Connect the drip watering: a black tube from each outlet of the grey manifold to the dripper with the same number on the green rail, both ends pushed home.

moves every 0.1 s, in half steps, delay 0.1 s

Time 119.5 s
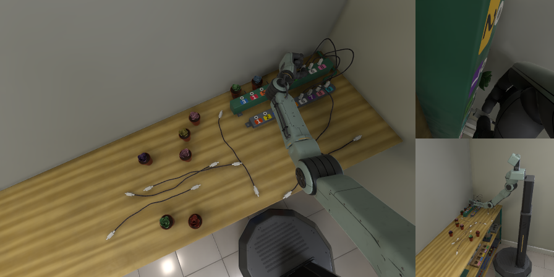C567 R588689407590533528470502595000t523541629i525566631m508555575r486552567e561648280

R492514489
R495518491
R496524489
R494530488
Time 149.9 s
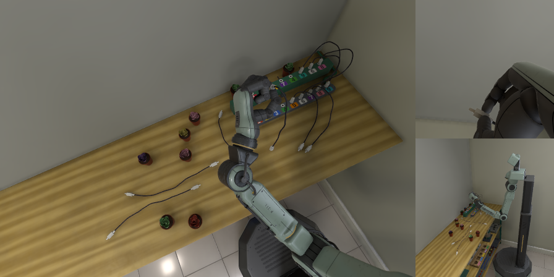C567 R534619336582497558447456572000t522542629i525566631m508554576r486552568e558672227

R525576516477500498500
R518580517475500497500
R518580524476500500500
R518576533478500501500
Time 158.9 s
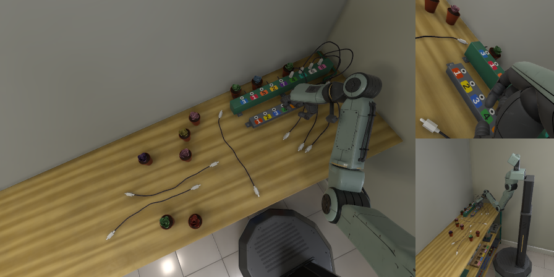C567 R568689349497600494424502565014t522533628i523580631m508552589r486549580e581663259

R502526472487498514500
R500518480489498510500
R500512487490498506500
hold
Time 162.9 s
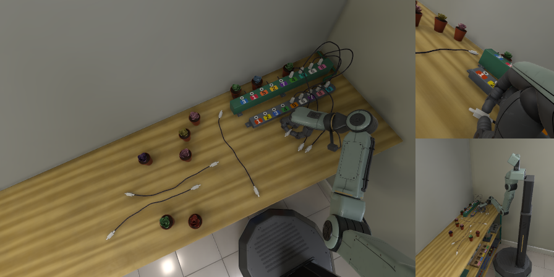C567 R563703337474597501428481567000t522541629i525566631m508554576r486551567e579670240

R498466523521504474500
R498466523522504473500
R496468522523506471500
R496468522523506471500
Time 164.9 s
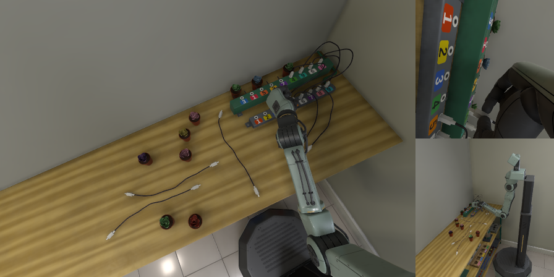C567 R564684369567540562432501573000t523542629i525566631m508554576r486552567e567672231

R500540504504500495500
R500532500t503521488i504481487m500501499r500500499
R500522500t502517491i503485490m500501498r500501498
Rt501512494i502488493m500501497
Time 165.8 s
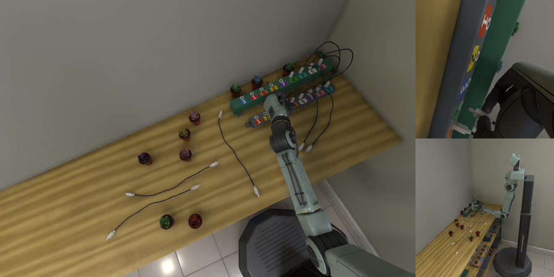C567 R564693371570534563432501574000t523541629i525566631m508555575r486553567e567672230

hold
hold
hold
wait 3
R502510501
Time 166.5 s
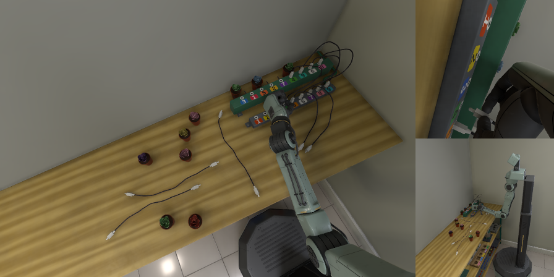C567 R564693371570533563432502574000t523541629i525566631m508555575r486553567e567672230

R502520501
R502518501
R500514500
R500512500
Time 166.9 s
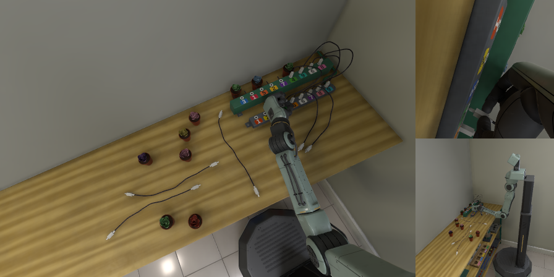C567 R564697371570533563432502574000t523541629i525566631m508555575r486553567e567672230

R500512500
Rt502513494i503488493r500499500
Rt503515492i503486491
Rt503517491i503483489
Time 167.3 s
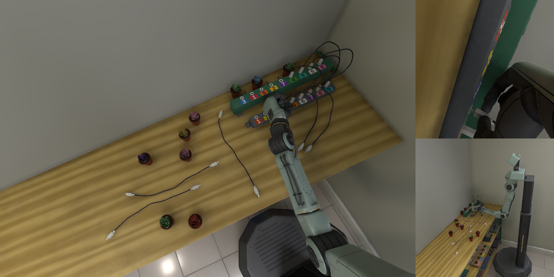C567 R564697371570533564432501574000t522542629i528567632m508555575r486552567e567672230

Rt503519489i501481486
Rt505522488i504479485
Rt505524486i505477483
hold
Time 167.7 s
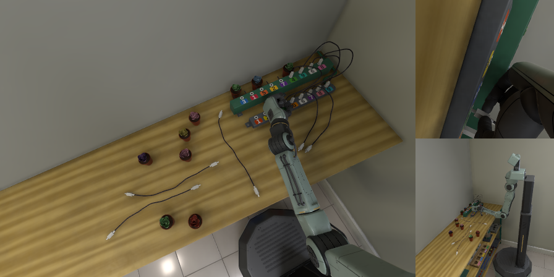C567 R564698371570533564432501574000t521542629i525567631m508555575r486552567e567672230

hold
R500512496
R500518491
R502522490
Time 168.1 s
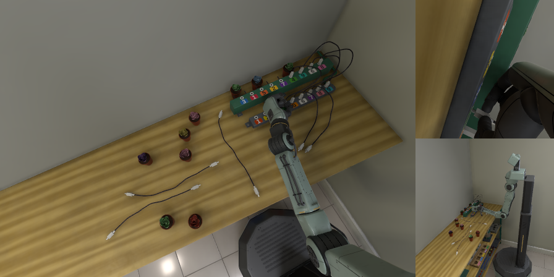C567 R564698371570533564432501574000t522542629i525567631m508555575r486552567e567672230

R502526490
R504532491
R504536491
R506536492
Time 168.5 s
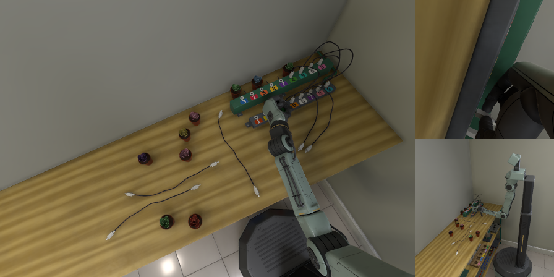C567 R564700370570532564432500573000t520543628i525567632m508555575r486552567e567673229

R506538492
hold
hold
hold
hold
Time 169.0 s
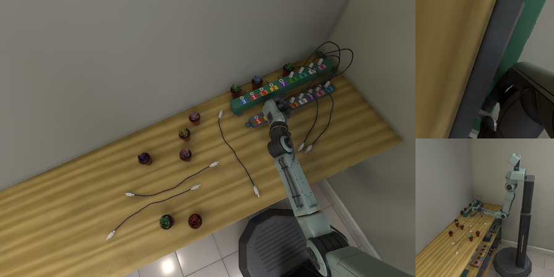C567 R564701370569532564432500573000t518543628i524568632m508555575r486552567e567673229

R504522495
R504510497
R503502499
R503494499
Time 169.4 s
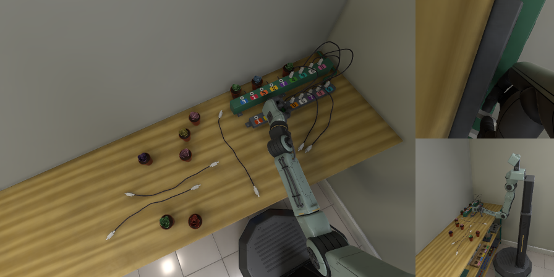C567 R564701370570533564432501574000t519543628i525567632m508555575r486552567e567673229

R501494498
R501496498
hold
hold
R501498498t503512494i502487492
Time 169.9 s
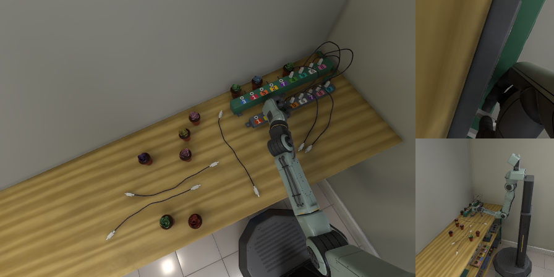C567 R564700370570533564432501574000t520543628i525567632m508555575r486552567e567673229

R503500499t499500500i500499500
Rt500499500i500501500
R502500501
Rt500499500i500501500
R500498500t500498500i500501500
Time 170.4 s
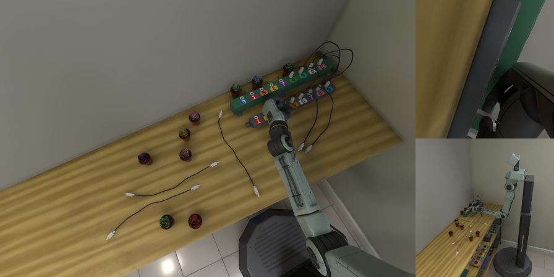C567 R564700370570533564432502574001t519542628i524569632m508555575r486552567e567673229

R493490492t501494500i500505500m500500501r500500501
R485480484t502491500i499511499m500499506r500498506
R482472478497502505500t502491501m500497509
R482462474494502508500t501496501m500498509r500499506
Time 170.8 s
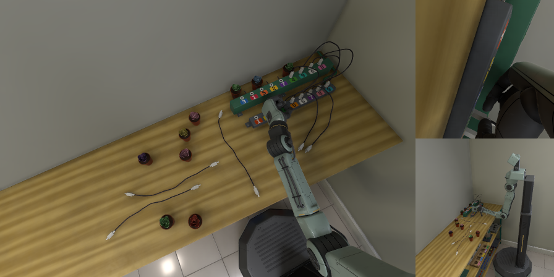C567 R562698368570533563432502574009t520536628i524574632m508554577r486551569e567673228

R489450471490504517500t501500500i500501499m500500507r500499506
R497440468488506525500m500501505r500499506
R503438466486506529500i500499500
R506442463483506532500m500500502
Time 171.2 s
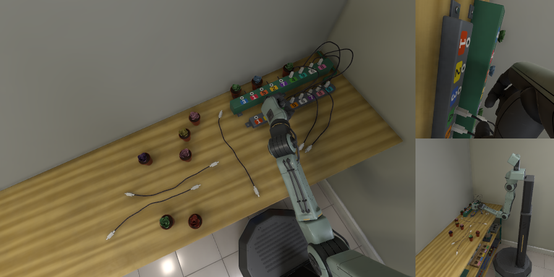C567 R560688362566546559434498575014t522533629i524580630m508553587r487549577e568673225

R513452462482506534500r500500501
R521466466483508532500
R530482465483508532500
R534494465483508532500
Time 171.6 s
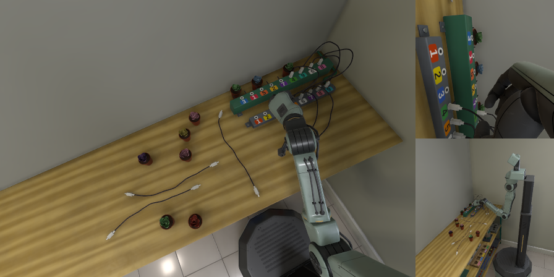C567 R562678353555567550439492579013t522533628i524579631m508553589r487549579e569673226

R538504467483508532500
R541510469485506533500
R542512467485506533500
R542512467483508532500
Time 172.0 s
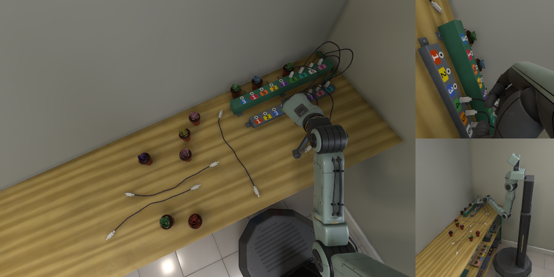C567 R569679345538584538445487582013t522533628i523579631m508553589r486549579e571673225

R541512469483508532500
R540512468483506532500
R540514468483506532500
R542516467483506532500
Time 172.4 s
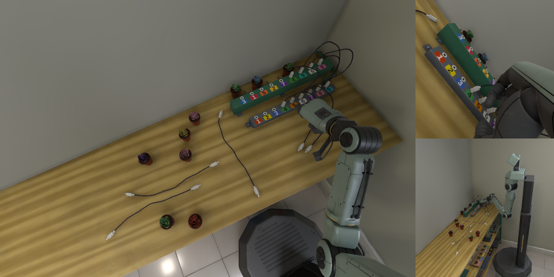C567 R577683337517595526452485587013t522533628i524579631m508553589r486549579e573673224

R541526464483506532500
R539536463483506532500
R535546463484506530500
R531552466485506526500
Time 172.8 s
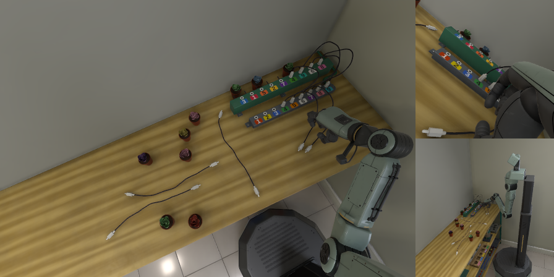C567 R585688329494599514460485590013t522533628i524579631m508553589r486549579e576673224

R524550472489504519500
R519542478491502515500
R514534484492502512500
R510526489494502508500
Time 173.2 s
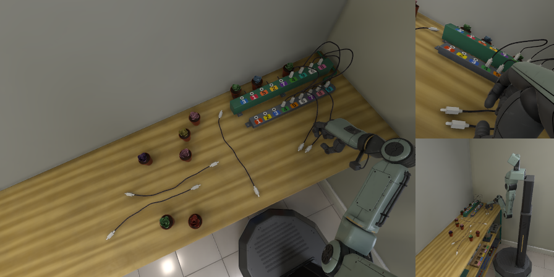C567 R590699322477597505465487593013t522533628i523579631m508553589r486549579e577673222

R505516494
R502504496
hold
hold
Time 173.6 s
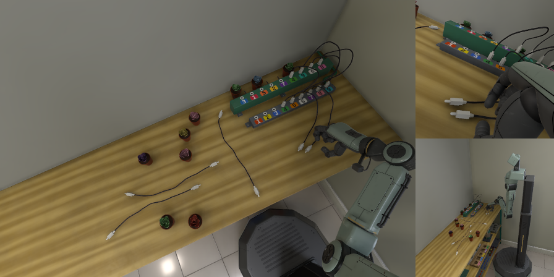C567 R591702320473596503466488593013t522533628i524579631m508553589r486549579e577673222

R484510497496502498500
R469522496495504497500
R467528495495504497500
R476526495496504498500t500501500i500498499
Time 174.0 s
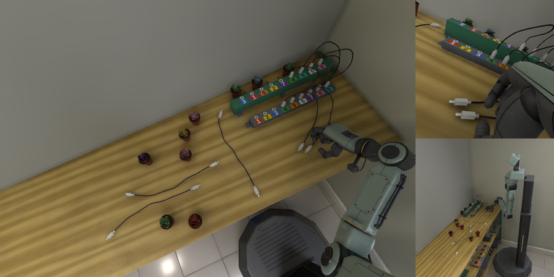C567 R588705320474597501467490594013t522533628i523579631m508553589r486549579e575674220

R486526496t500505500i500495500
R494522499498500499500i500495500
R497512501i500495500
Ri501495500
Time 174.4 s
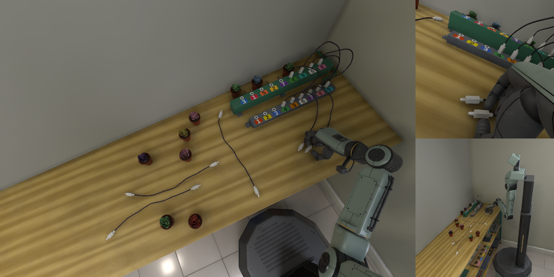C567 R584710319475597499469493595008t522537629i524575631m508553589r486549579e574674217

Rt500501500i501495500
R501500498t500502500i501495500
Rt500503500i500495500
Rt500504500i500495500
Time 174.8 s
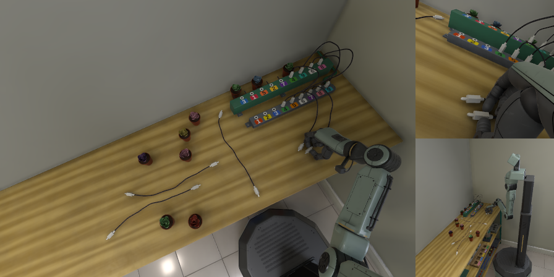C567 R584711319476597499469493595003t522539629i525569631m508553589r486549579e573674217

Rt500502498i500497498
Rt501509495i502491494m500500497r500500497
Rt502516491i503486490m500500496
Rt502517491i503485490r500500496
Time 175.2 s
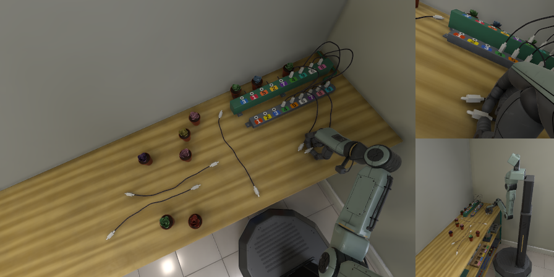C567 R584711319476597499469493595000t522540628i525567631m508553589r486549579e573674217

R500498500t502519490i503482488m500500496r500500497
R500492500t502521488i502479485m500500496r500500497
R499484502m500500496r500500497
R499474502t503523488i505476484m500500496r500501497
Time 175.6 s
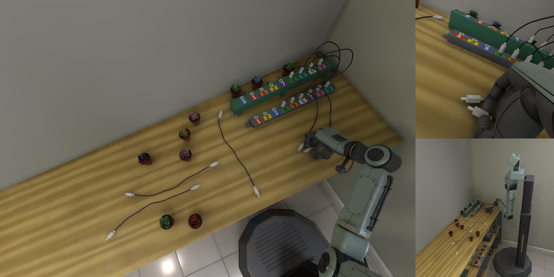C567 R584710319476597499469493595000t523542627i525567631m508553583r487549574e574674217

R498466504501498498500m500500496r500501497
R495456511506492492500
R489448519509488486500i506476482m500501497r500501497
R485444528511484481500
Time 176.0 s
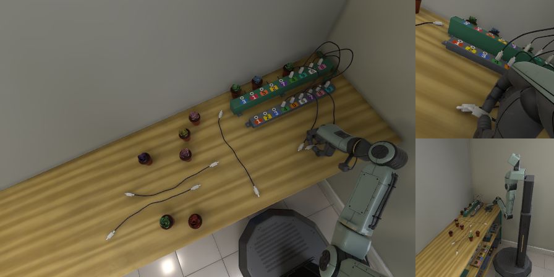C567 R584703320478598501466492594000t523543628i525567632m508553578r487550571e574674219

R483442532514480476500
R482444534515478474500r500501499
R482444534516478475500
R482444534516478476500
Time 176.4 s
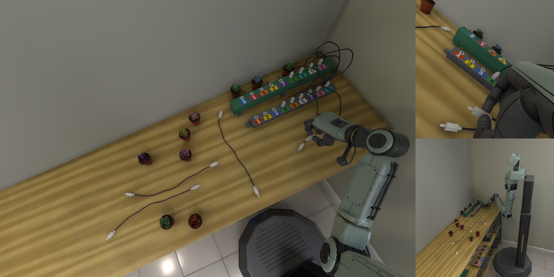C567 R581690327495600508452490587000t523543628i524567632m508554576r486551568e576673226

R482444534515480474500
R483444541515482472500
R484442548517484473500
R484442557519488474500
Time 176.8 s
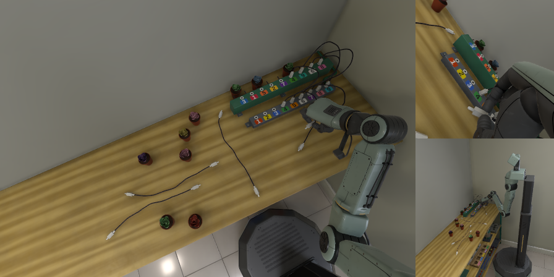C567 R578678336514597521437492577000t523543628i524567632m508554576r486552568e576672234

R487442565520492472500
R488444572521496470500
R489446579521500470500
R490450582521502470500
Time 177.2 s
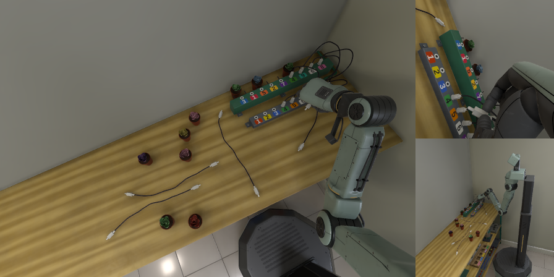C567 R576665351532588536431496572000t523543628i524567632m508554576r486552568e575669246

R489456583523504471500
R486468582523506471500t502522488i506475481m500500499
R480480579523508471500
R477492577523510471500
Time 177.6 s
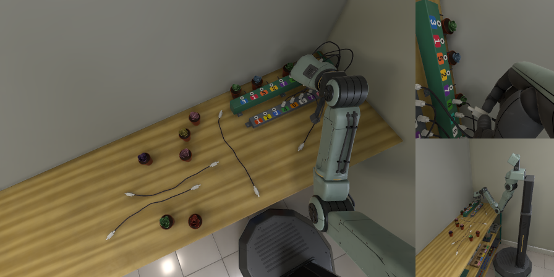C567 R574654369552572546433500574000t523543628i524567632m508554576r486552568e570664257

R473506576523510471500
R469524574523512471500
R468542569522512473500
R473568558518510475500
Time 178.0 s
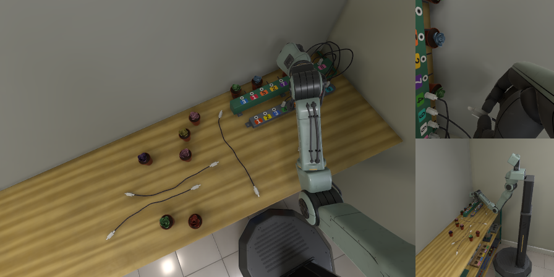C567 R569654387570551550440502580000t523543628i524567632m508554575r486552568e563662261

R479592545514508480500
R485598528510504487500
R491590514507500494500
R498576504
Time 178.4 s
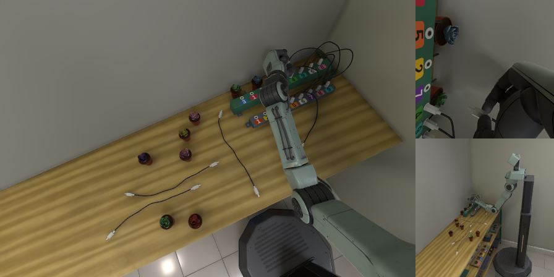C567 R565670397580534550446503584000t523543628i524567632m508554575r486552568e558661262

R500558500
R501542498500500500500
R503530499
R500516500i506475480
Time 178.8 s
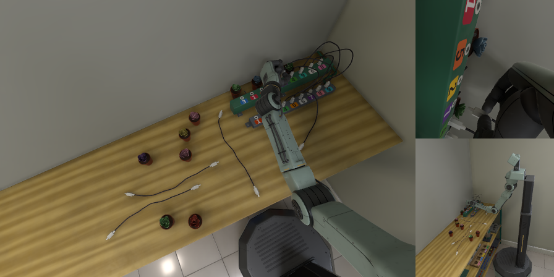C567 R564683398580533550446502584000t523543628i524567632m508554575r486552568e558661261

hold
hold
hold
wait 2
R504510500
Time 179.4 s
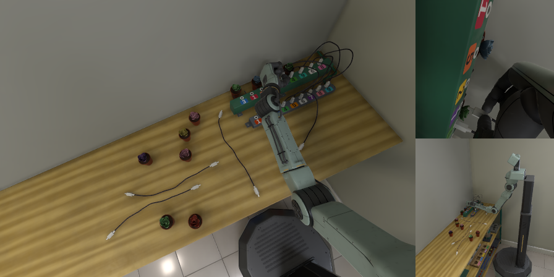C567 R564685398580533550446502584000t523543628i525567632m508554575r486552568e559661261

R506516501
R504516502t502521489i506475479
R502514501
R500514500
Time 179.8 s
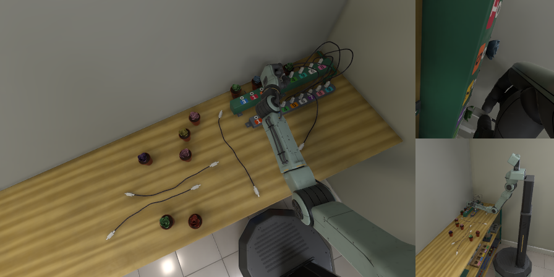C567 R565687398580533550446502584000t523543628i525567632m508554575r486552568e559661261

R500512500
hold
hold
R500516496
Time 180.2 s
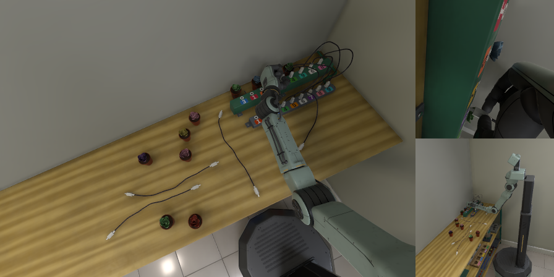C567 R565689398580533550446501584000t523543628i524567632m508554575r486552568e559661262

R498520490
R498524490
R500528491
R502532490
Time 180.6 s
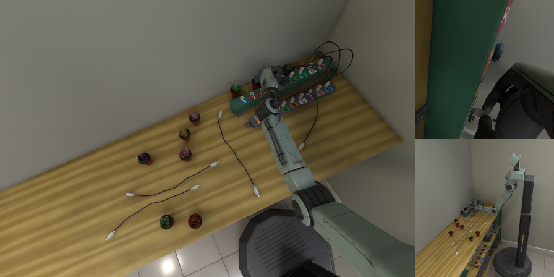C567 R565690397580533551446501584000t521543628i524567632m508554575r486552568e559661261

R504536491t505523486i506476482
R504540491
R504538491
hold
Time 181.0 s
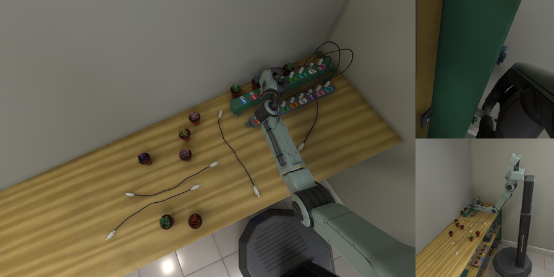C567 R564692397580532551446500584000t519543628i524568632m508554575r486552568e559661261

hold
hold
R504524495
R504512497
